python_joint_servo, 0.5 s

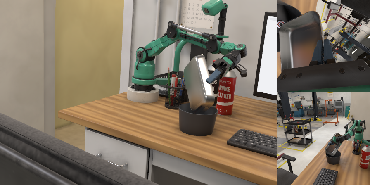R joints -36 55 98 -57 96 146, 446 138 192, 39 -74 -54, 74 -9 66, 3. Camera 1629 -323 460, -95 18 -25, 17 98 6
arm.servo_j([-0.623, 0.968, 1.712, -0.992, 1.684, 2.552])
arm.gripper.move(0.003)

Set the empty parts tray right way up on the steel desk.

arm.servo_j([-0.342, 0.645, 1.575, -0.507, 1.411, 2.494])
arm.gripper.move(0.000)
